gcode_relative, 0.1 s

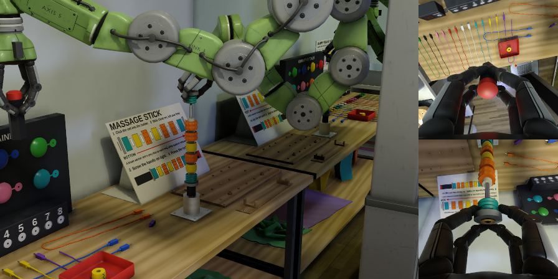R 543 -165 1119, 61 -12 -79, 18 98 -1, 32, tips 18 -24 146, 18 24 146, -18 5 146, -18 -6 145. L 586 451 1189, 0 -1 -100, -33 -94 0, 0, tips 18 7 146, 18 -7 146, -18 -9 145, -18 5 145. Base. Camera -235 1155 1414, 45 -85 -28, -88 -47 0

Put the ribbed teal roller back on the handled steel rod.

T1 G91 G1 X-0.2 Y-0.9 Z-5.6 A0.0 B0.0 C0.0 S17.3
